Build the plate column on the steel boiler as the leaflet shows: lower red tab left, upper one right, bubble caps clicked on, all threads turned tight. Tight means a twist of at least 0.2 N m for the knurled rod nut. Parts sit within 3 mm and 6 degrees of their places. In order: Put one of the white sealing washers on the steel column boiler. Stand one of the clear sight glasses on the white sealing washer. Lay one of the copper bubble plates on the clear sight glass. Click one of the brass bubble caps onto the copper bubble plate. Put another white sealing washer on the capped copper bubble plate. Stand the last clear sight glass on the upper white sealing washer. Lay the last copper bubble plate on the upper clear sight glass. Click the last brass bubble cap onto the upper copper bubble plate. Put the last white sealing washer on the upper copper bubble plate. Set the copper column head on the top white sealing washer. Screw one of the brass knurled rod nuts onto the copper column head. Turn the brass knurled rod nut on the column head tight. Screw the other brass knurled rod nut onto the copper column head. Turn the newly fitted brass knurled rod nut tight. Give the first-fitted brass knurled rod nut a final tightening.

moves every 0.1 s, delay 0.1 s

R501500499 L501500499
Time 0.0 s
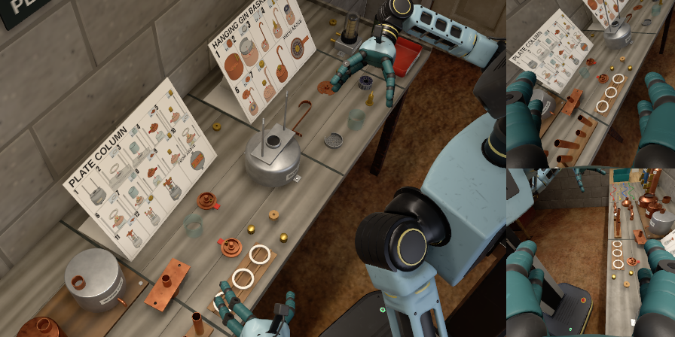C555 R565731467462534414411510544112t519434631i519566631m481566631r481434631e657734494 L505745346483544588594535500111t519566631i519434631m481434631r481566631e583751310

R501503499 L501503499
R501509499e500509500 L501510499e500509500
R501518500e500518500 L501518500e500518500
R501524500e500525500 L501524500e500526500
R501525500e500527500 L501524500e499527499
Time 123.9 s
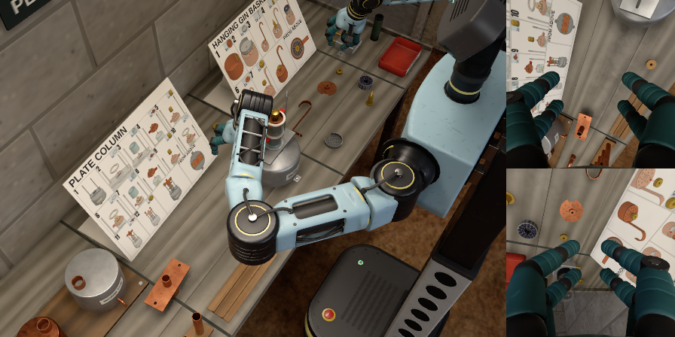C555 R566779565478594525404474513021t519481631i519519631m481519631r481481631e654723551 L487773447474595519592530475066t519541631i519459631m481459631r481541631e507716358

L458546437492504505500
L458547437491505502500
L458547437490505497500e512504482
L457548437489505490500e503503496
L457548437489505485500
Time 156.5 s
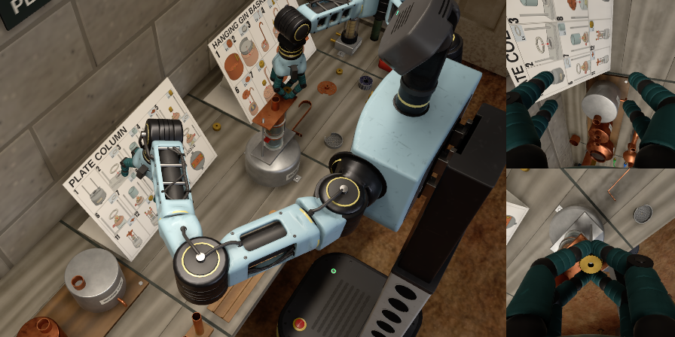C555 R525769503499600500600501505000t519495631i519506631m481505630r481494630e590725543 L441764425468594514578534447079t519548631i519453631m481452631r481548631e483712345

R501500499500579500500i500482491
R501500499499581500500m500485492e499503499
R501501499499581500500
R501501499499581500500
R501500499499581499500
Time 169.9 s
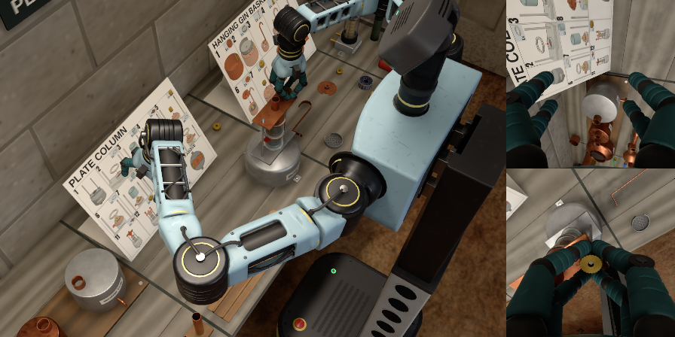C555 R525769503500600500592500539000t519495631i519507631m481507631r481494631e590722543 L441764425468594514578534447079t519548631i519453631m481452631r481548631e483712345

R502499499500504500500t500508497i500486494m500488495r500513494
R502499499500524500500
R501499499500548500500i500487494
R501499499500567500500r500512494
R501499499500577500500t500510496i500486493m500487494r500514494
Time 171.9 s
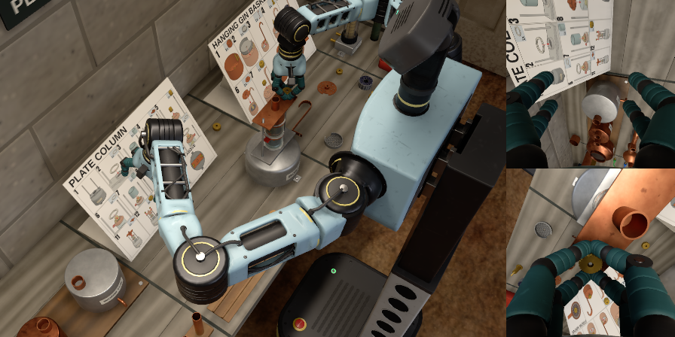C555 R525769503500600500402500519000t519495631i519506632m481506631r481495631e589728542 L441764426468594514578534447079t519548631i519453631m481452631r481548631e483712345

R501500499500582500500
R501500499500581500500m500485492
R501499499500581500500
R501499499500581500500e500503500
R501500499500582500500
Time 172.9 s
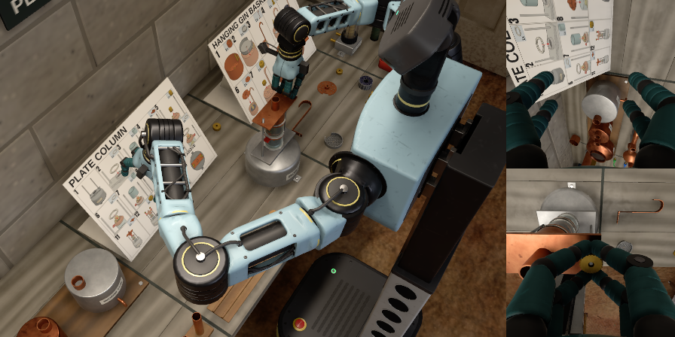C555 R525769503500600500560500580000t519494631i519506631m481507631r481495631e589731541 L441764426468594514578534447079t519548631i519453631m481452631r481548631e483712345

Rt500491500i500508500m500508500r500491500
Rr500492501
R502499500i500505500
Ri500502500r500498500
hold
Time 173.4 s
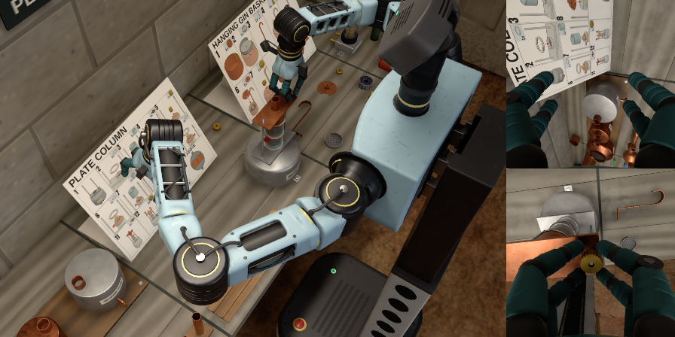C555 R525769503500600500563500577012t519486631i519514631m481514631r481486631e589731541 L441764425468594514578534447079t519548631i519453631m481452631r481548631e483712345

hold
R501500500500475500500
R501500500500450500500
R501499500500431500500
R501499500500423501500e501493502
R501499500500420501500
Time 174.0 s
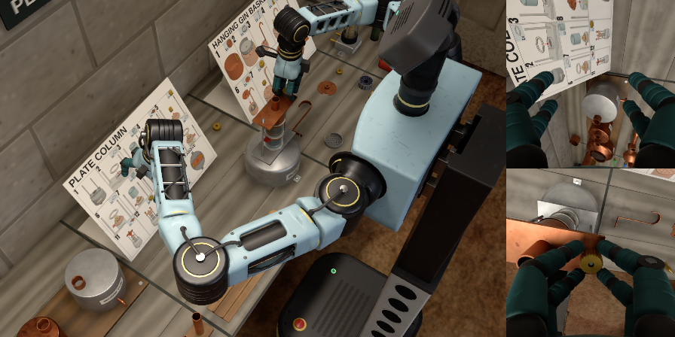C555 R525769503500600500517500598013t519485631i519515631m481515631r481485631e589730542 L441764425468594514578534447079t519548631i519453631m481452631r481548631e483712345

R502500499500419500500
R501499499500419500500
R501500500500419500500
R501500500500418500500e499494501
R502500500500418500500
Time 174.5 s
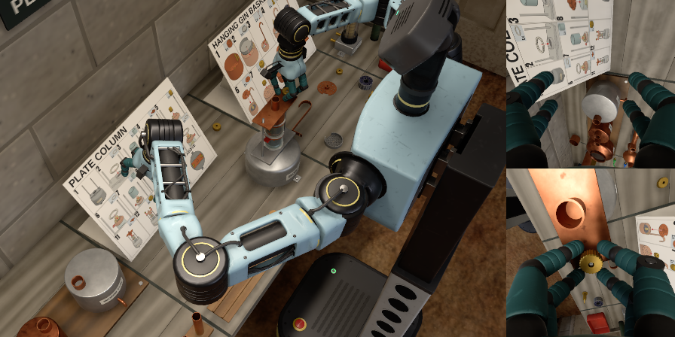C555 R525769503500600500420500560013t519485631i519515631m481515631r481485631e589728542 L441764425468594514578534447079t519548631i519453631m481452631r481548631e483712345

R502499500500418501500
R501499500500419501500
R501499500500419500500
R501499500501419500500
R501499500501418500500e499494501
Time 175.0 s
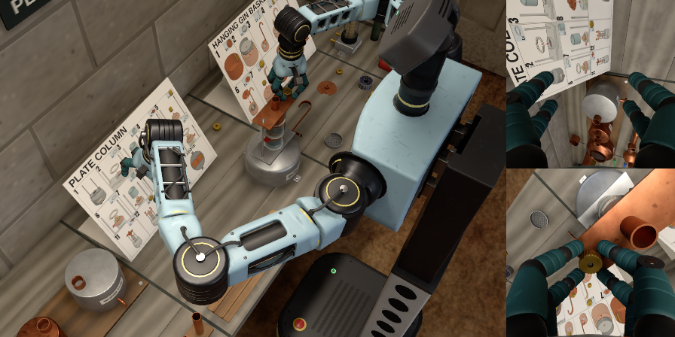C555 R525769503500600500411499454013t519485631i519515631m481515631r481485631e590727543 L441764425468594514578534447079t519548631i519453631m481452631r481548631e483712345

R501499500501418500500
R501500500500418500500
R501500499500419500500
R501500500500419500500
R501499500500419501500
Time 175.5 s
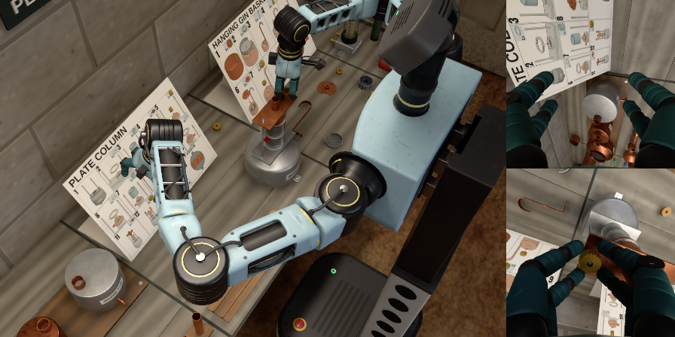C555 R525769503500600500502500400013t519485631i519515631m481515631r481485631e589725543 L441764425468594514578534447079t519548631i519453631m481452631r481548631e483712345

R502499500500418501500e501495501
R502499500501418501500
R502499499501418501500
R501499499501418500500t500505500i500495500m500495500r500505500
R501499500501419500500
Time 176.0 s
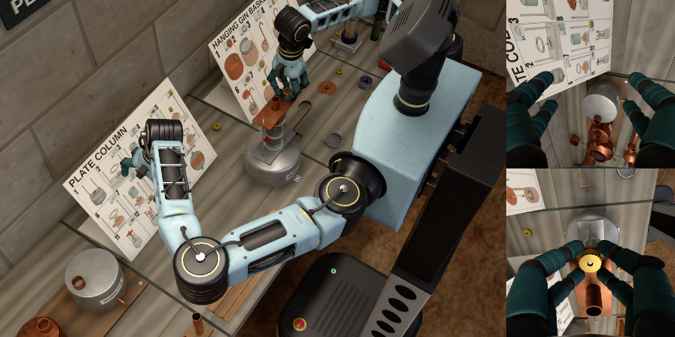C555 R525769503499600500591500458013t519486631i519515631m481515631r481485631e590724543 L441764425468594514578534447079t519548631i519453631m481452631r481548631e483712345

R501500500501423500500t500505500i500495500m500495500r500505500e498495500
R501500500500443500500t500505500i500495500m500495500r500505500
Rt500505500i500495500m500495500r500505500
Rt500505500i500495500m500495500r500505500
Rt500501499i500496498m500497499r500503499
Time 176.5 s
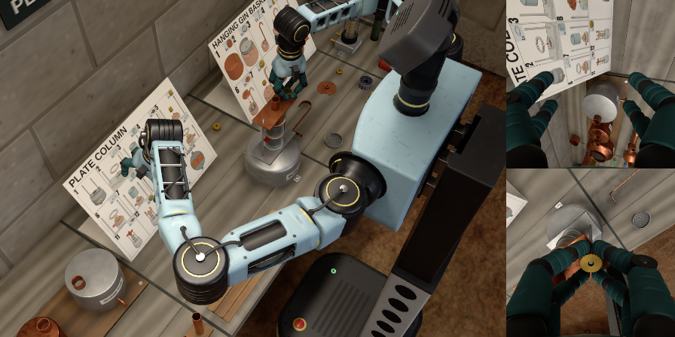C555 R525769503500600500593500537000t519493631i519509632m481508631r481492631e589723543 L441764425468594514578534447079t519548631i519453631m481452631r481548631e483712345

Rt500506497i500489495m500491496r500509496
Rt500509496i500486493m500487494r500513494
R501499499500504501500
R501499499500524500500
R502499499500548500500
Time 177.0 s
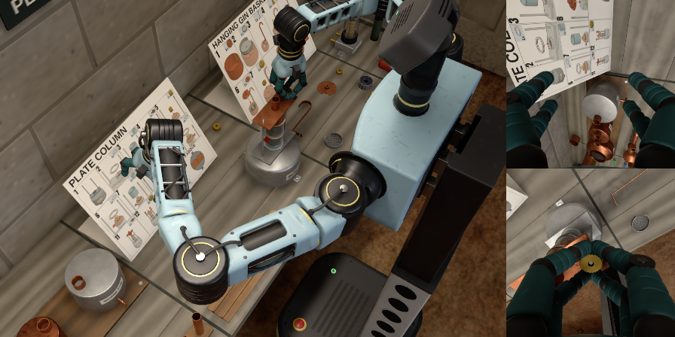C555 R525769503500600500593500537000t519495631i519507631m481506631r481494631e590723543 L441764426468594514578534447079t519548631i519453631m481452631r481548631e483712345

R502499499500567500500
R501500499500577500500i500486493m500487493r500513493
R501500499500580500500t500509496i500484493m500485493r500515493
R501499499500581500500t500510495i500483492m500484492r500516492e499501500
R501499499500581500500
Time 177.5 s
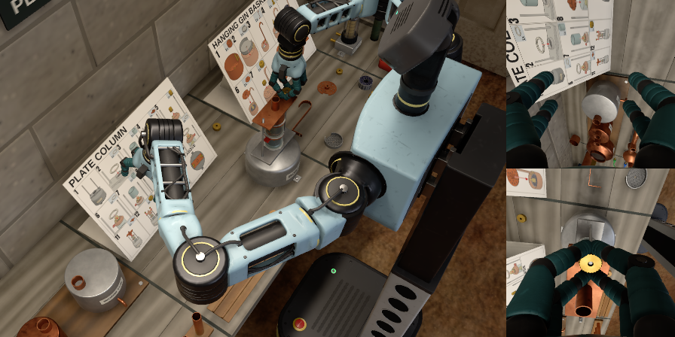C555 R525769503500600500580500439000t519495631i519506631m481506631r481494631e590724543 L441764426468594514578534447079t519548631i519453631m481452631r481548631e483712345

R501499499499582500500
R501500500499582500500
R501500500499582500500
R501500500500582500500
R501499499500582500500e500502500
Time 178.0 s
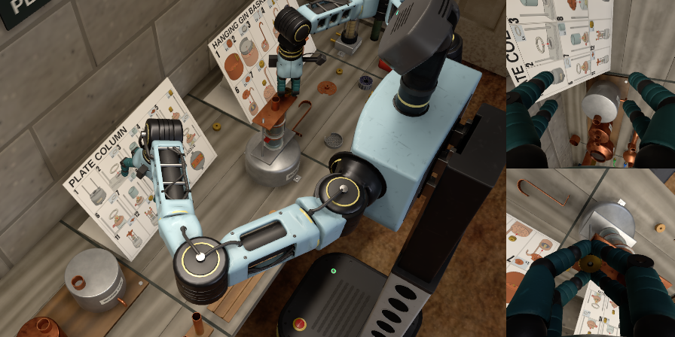C555 R525769503499600500480500402000t519495631i519506631m481506631r481494631e590726543 L441764425468594514578534447079t519548631i519453631m481452631r481548631e483712345

R501499499500581500500
R501500499499581500500
R501500500499581500500
R502500499499582500500
R502499499500582500500e499504499
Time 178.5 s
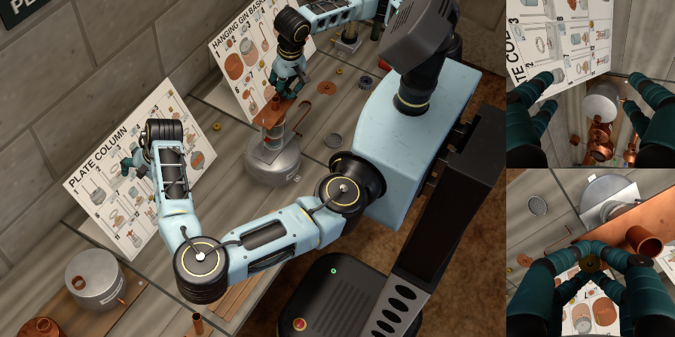C555 R525769503500600500403500474000t519495631i519506631m481506631r481495631e589727543 L441764426468594514578534447079t519548631i519453631m481452631r481548631e483712345

R502500499500582500500t499510495
R501500499500582500500
R501500499499582500500e499502499
R501499499500581500500
R501499499500581500500
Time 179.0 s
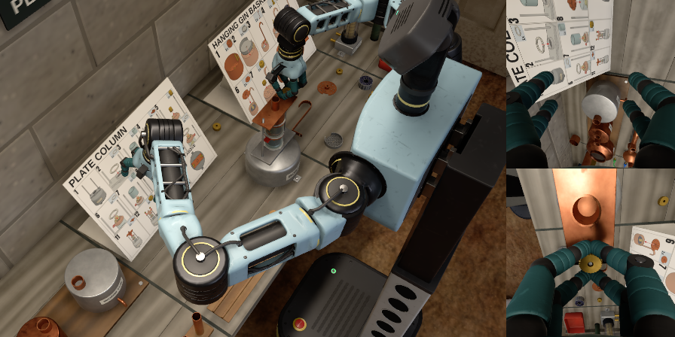C555 R525769503500600500435500576000t519495631i519506631m481506631r481495631e589728542 L441764426468594514578534447079t519548631i519453631m481452631r481548631e483712345

R501500499500581500500
R501500499500582500500
R501500499500582501500
R501500499500578500500e500504499
R501500499500557500500t500505496i500489494m500490494r500510494
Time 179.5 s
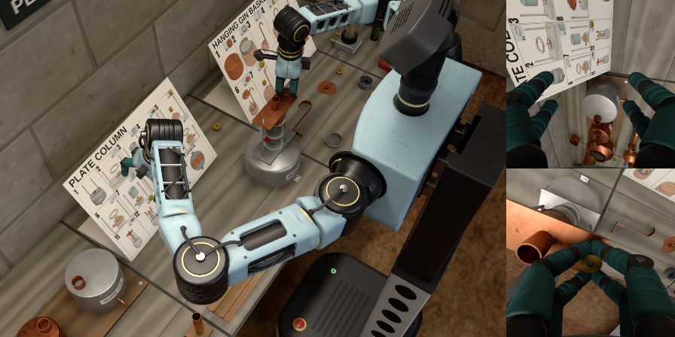C555 R525769503500600500538500592000t519495631i519506631m481506631r481495631e589731542 L441764426468594514578534447079t519548631i519453631m481452631r481548631e483712345

R501499499500533500500t500497499i500500498m500500498r500499498
Rt500491501i500508500m500508500r500492500
Rt500492501m500508500r500491501
Ri500508501m500507501
hold
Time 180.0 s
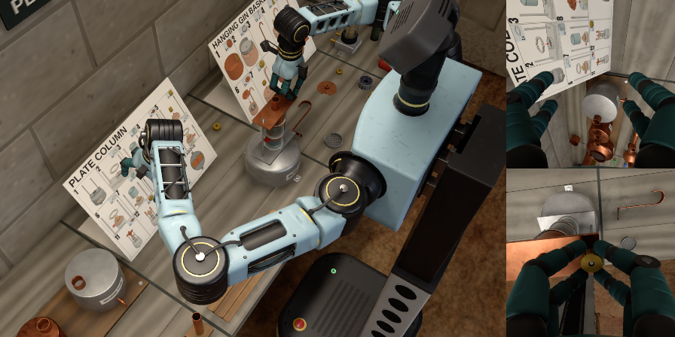C555 R525769503500600500563500578010t519487631i519513631m481513631r481487631e589731542 L441764425468594514578534447079t519548631i519453631m481452631r481548631e483712345

Ri500502500m500501500
hold
hold
R501500500500476500500
R502500500500451500500
R502500500500432500500
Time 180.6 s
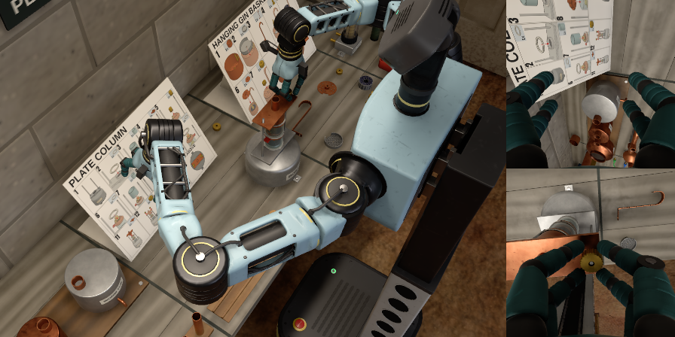C555 R525769503500600500554500584013t519486631i519515631m481514631r481486631e589731542 L441764425468594514578534447079t519548631i519453631m481452631r481548631e483712345

R502500500500424501500
R501499500500421501500
R501499500500420501500e500493502
R501499500500420500500
R501499500501420500500
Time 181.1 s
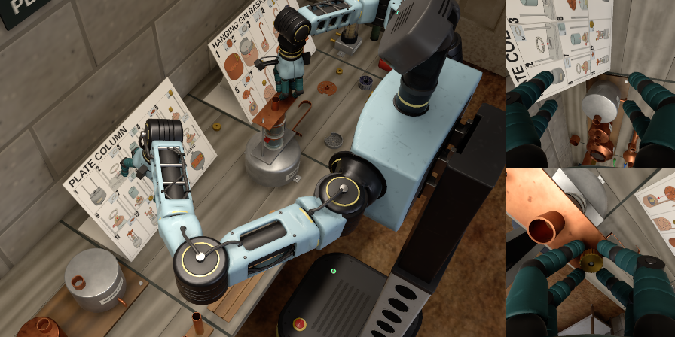C555 R525769503499600500455500589013t519486631i519515631m481514631r481486631e589729542 L441764425468594514578534447079t519548631i519453631m481452631r481548631e483712345

R501500500501419500500
R501499500500419500500
R501500500500419500500
R501499500500420500500t500505500i500495500m500496500r500505500e500494501
R501500500500420500500
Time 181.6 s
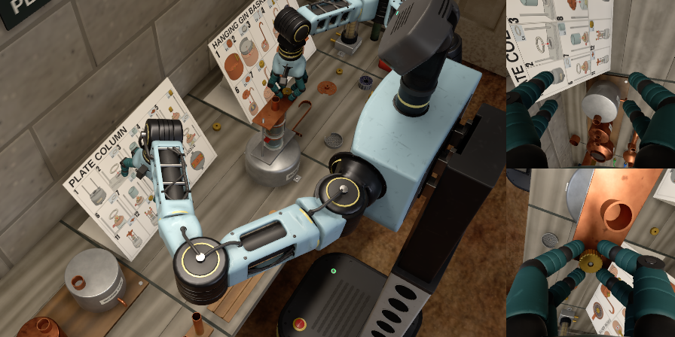C555 R525769503500600500400500500013t519486631i519515631m481514631r481486631e589727543 L441764425468594514578534447079t519548631i519453631m481452631r481548631e483712345

R501499500500424500500t500505500i500495500m500496500r500505500
R502500500500444500500t500505500i500495500m500496500r500505500
Rt500505500i500495500m500496500r500505500
R501500499500486500500i500495500m500496500r500505500
R501499499i500496500m500495500
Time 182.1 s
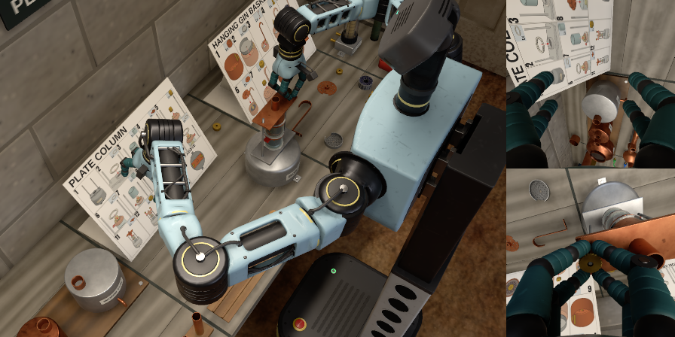C555 R525769503500600500430500428000t519494631i519508631m481509631r481492632e590726543 L441764425468594514578534447079t519548631i519453631m481452631r481548631e483712345

Rt500505498i500493497m500494498r500508497
Rt500513493i500481489m500482490r500520489
R501500500500504500500t500521488i500471481m500472482r500530480
R502500499500525500500t500521487i500469479m500471480r500531478
R502499499500548500500i500470480r500530479
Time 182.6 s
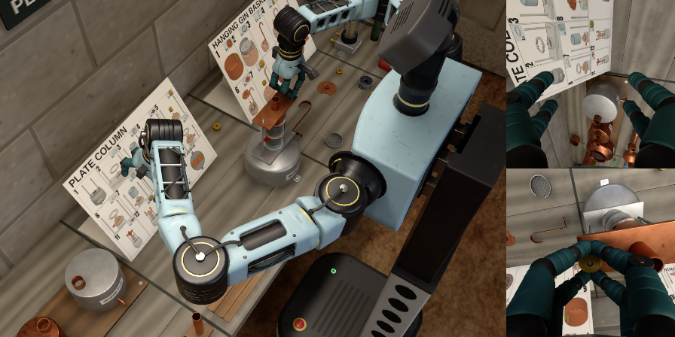C555 R525769503500600500430500428000t519497630i519504630m481505630r481495631e589726543 L441764426468594514578534447079t519548631i519453631m481452631r481548631e483712345

R501499499500567500500t499517490i500474483m500474483r500527482e499500500
R501499499500576500500t499518489i500472480m500474482r500528480
R501499499500579500500t499519489
R501499499500580500500i500471480
R501499499500580500500
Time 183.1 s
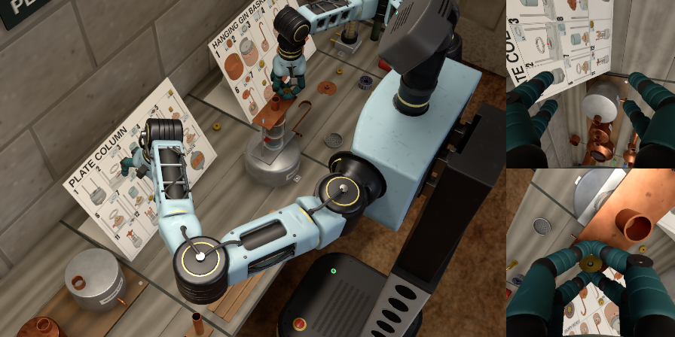C555 R525769503500600500401500511000t519497630i519505631m481503629r481497630e589727543 L441764426468594514578534447079t519548631i519453631m481452631r481548631e483712345

R501499499500581500500
R501499499500581501500
R501499499500581500500r500528480
R501500499500581500500e501503500
R501500499500581500500
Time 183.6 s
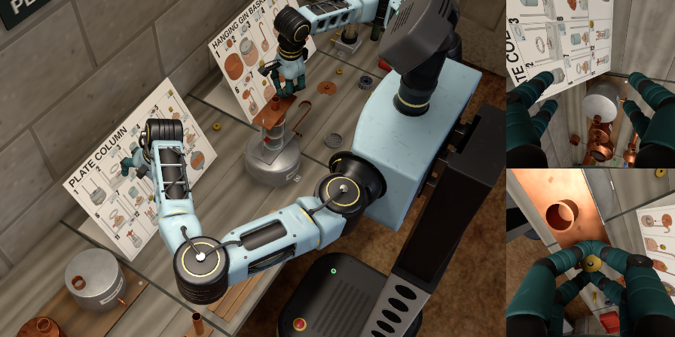C555 R525769503500600500465500594000t519497630i519506631m481504629r481496631e589730542 L441764426468594514578534447079t519548631i519453631m481452631r481548631e483712345

R501500499500581500500
R501499499500576500500t499518489m500475483
R501499499500556500500t500512493i500477486m500482489r500520487
Rt500499498i500494495m500498498r500503496
R501500499500514500500t500490501i500507500m500509502r500491500
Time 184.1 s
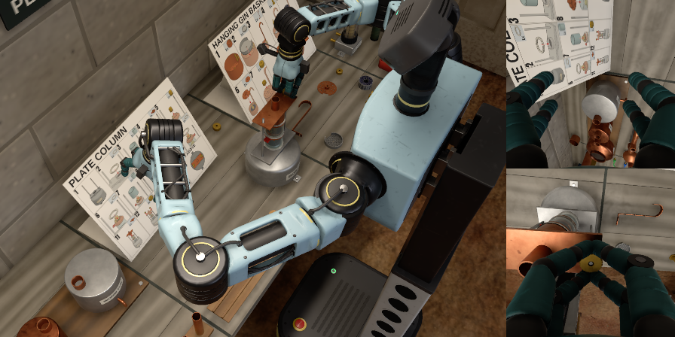C555 R525769503500600500558500582000t519496630i519506631m481504629r481495631e589731541 L441764426468594514578534447079t519548631i519453631m481452631r481548631e483712345

Rt499490501i500508500m500510502r500491500
Ri500508501
Ri500507501
Ri500503500
Ri500501500m500501500r500499500
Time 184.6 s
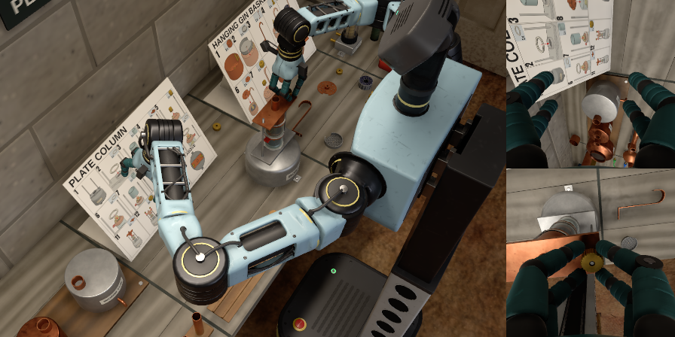C555 R525769503500600500564500577012t518486631i519515631m481514631r481486631e589731541 L441764425468594514578534447079t519548631i519453631m481452631r481548631e483712345

hold
Ri500499500
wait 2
R502489500
R502479500500499500500t500495500i500505500m500504500r500495500e497485503
R501469501501494501500e497476505
R499466501501486502500i500504500m500504500e495471504
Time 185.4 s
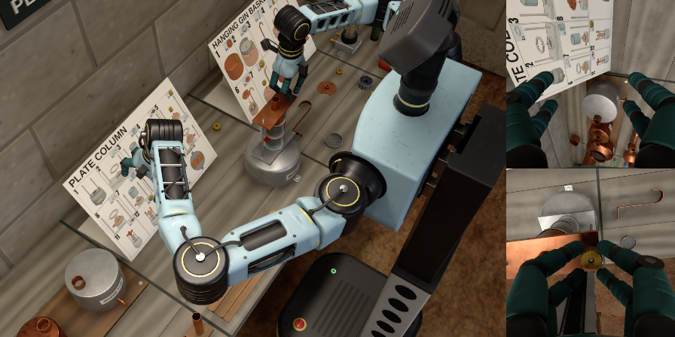C555 R525766503500600500563500577016t518484631i519516631m481516631r481484631e589728542 L441764425468594514578534447079t519548631i519453631m481452631r481548631e483712345

R497470501502474504500e497476503
R495476502503464505500
R494482503504457505500
R492487504505454505500
R491490505506453506500
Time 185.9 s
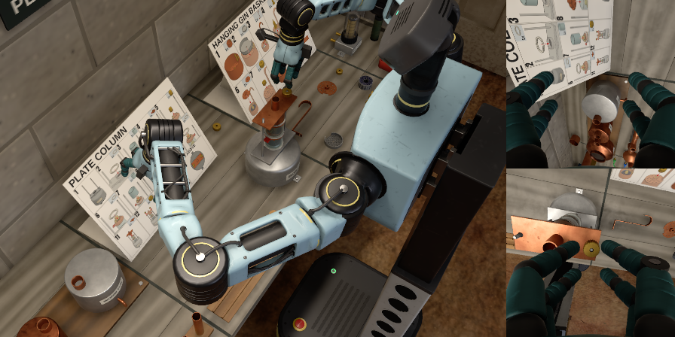C555 R523755504494600502527500596022t518481631i519519631m481519631r481481631e588721543 L441764425468594514578534447079t519548631i519453631m481452631r481548631e483712345

R490492505507453506500
R490493505508453505500
R490494505509453505500
R490495505510453505500
R490495505511453505500e502495501
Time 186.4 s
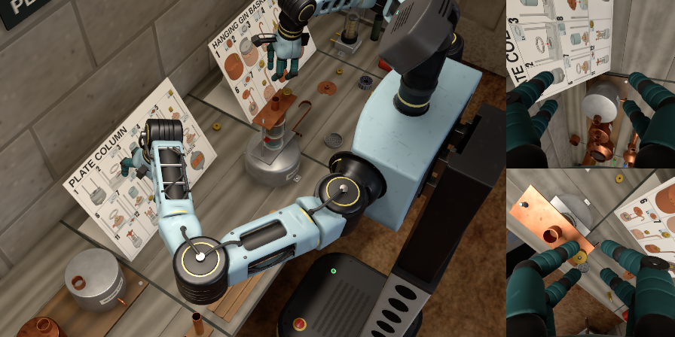C555 R518753506484599505464490593022t518481631i519519631m481519631r481481631e588720543 L441764425468594514578534447079t519548631i519453631m481452631r481548631e483712345

R490495505512453504500e502494501
R489494505513454504500
R489494505513454503500
R489495505514456503500
R489495505513460503500
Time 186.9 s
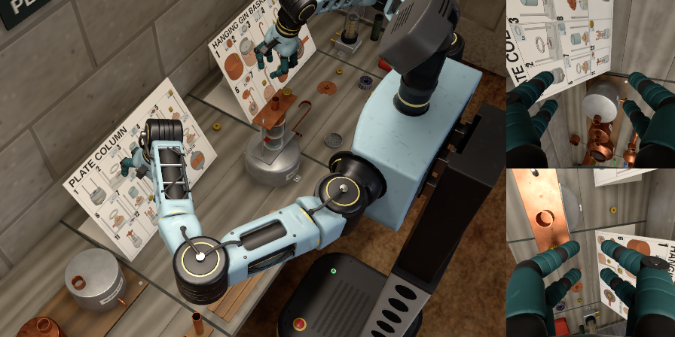C555 R513751508475596508417474550022t518481631i519519631m481519631r481481631e589718544 L441764425468594514578534447079t519548631i519453631m481452631r481548631e483712345

R490495505512466502500
R492495504510474502500
R494496503507481501500
R496497502504489501500
hold
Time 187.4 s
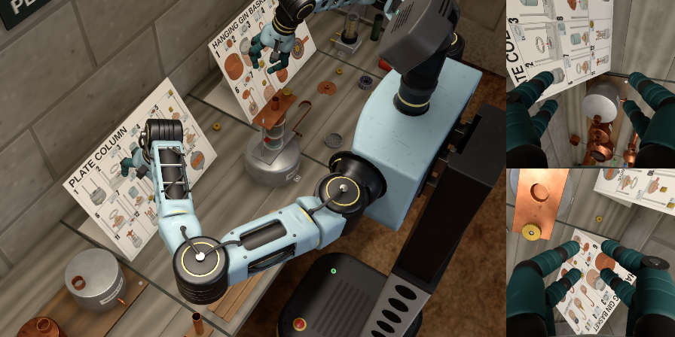C555 R509749509469595510406468510022t518481631i519519631m481519631r481481631e588718544 L441764425468594514578534447079t519548631i519453631m481452631r481548631e483712345

hold
hold
hold
B501500500
B507500500
B518499500
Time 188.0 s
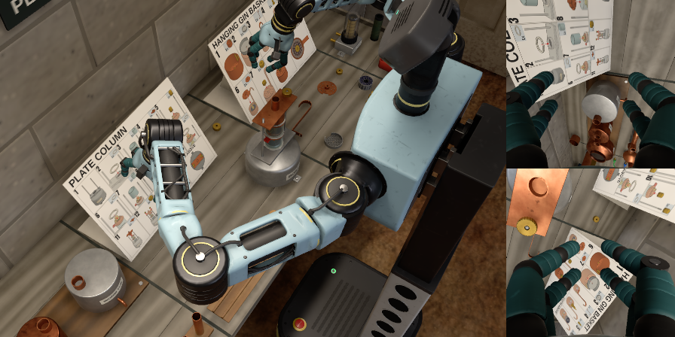C555 R509749510468594510406467507022t518481631i519519631m481519631r481481631e588718544 L441764425468594514578534447079t519548631i519453631m481452631r481548631e482712346

R499501501 B530499499
B539498499
B544498499
B545498499
B542499499
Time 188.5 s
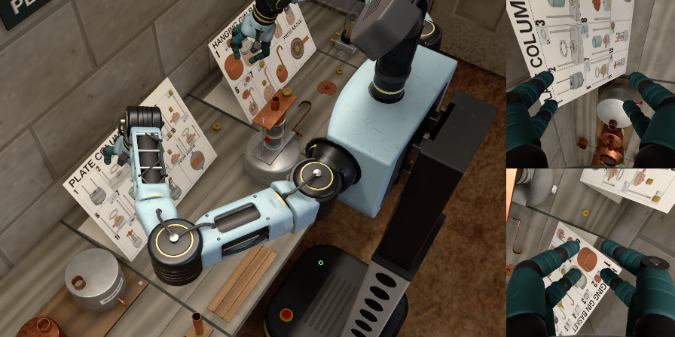C555 R493749521469594510406468507022t518481631i519519631m481519631r481481631e571718556 L425764437468594514578534447079t519548631i519453631m481452631r481548631e465712358

B535499499
B524499500
B511499500
hold
hold
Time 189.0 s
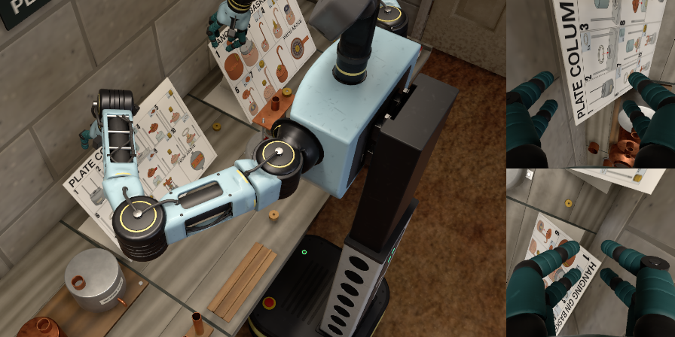C555 R482749529469594510406468507022t518481631i519519631m481519631r481481631e563717563 L414764445469594514577534447079t519548631i519453631m481452631r481548631e457712364

hold
hold
hold
hold
hold
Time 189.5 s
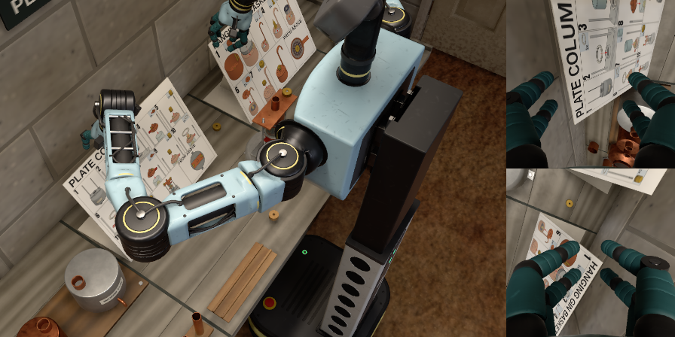C555 R483749529469594510406468507022t518481631i519519631m481519631r481481631e563718562 L414764445468594514577534447079t519548631i519453631m481452631r481548631e456712365

hold
R500509499501496499500
R496521499502491497500
R492537499505482496500
R489548498507475496500
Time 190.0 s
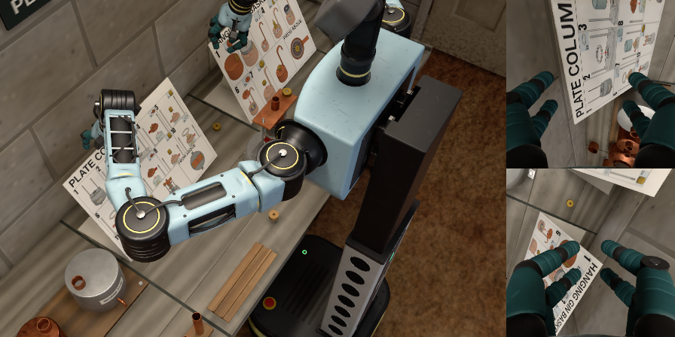C555 R482752529469595510405469502022t518481631i519519631m481519631r481481631e562719562 L415764445468594514577534447079t519548631i519453631m481452631r481548631e456712364

R489557497511467497500
R490563497513461499500
R491565497515456499500
R492565497515454499500e498516496
R493564498516454497500
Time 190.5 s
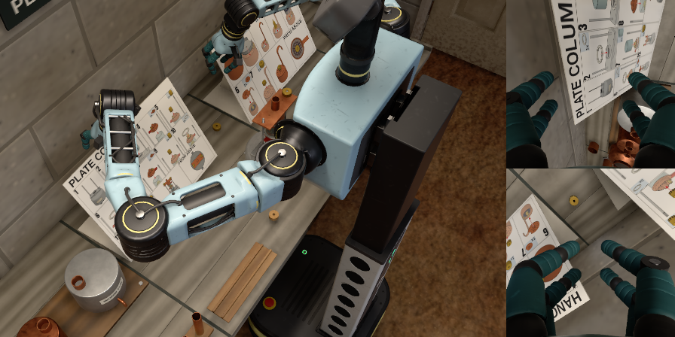C555 R477776528469594510415477453022t518481631i519519631m481519631r481481631e561727560 L415764445468594514577534447079t519548631i519453631m481452631r481548631e456712364

R493563498515454495500
R494561499511455490500
R495560499507457483500
R495560499502460477500
R496559500499463475500
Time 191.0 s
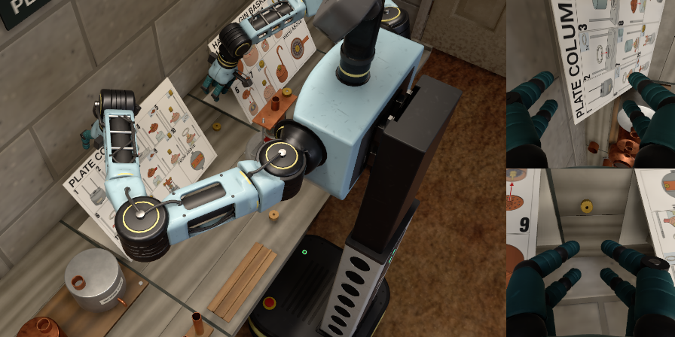C555 R474801527476597507457496410022t518481631i519519631m481519631r481481631e553733556 L415764445468594514577534447079t519548631i519453631m481452631r481548631e456712364

R497558500498469479500
R499554499498476485500
R500545499499485492500
R501534499499492496500 L502499500
R501520500
